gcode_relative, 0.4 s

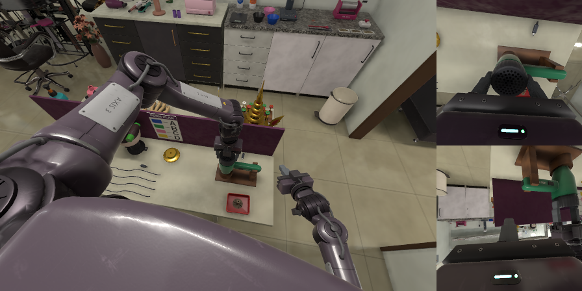R 512 -92 234, 75 44 -50, -51 86 0, 0. L 510 142 176, 0 0 -100, 23 -97 0, 73. Base. Camera 120 26 883, 51 21 -83, 38 -93 0

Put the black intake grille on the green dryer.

T2 G91 G1 X-0.3 Y-0.3 Z-0.7 A0.1 B-0.2 C-45.6 S63.0
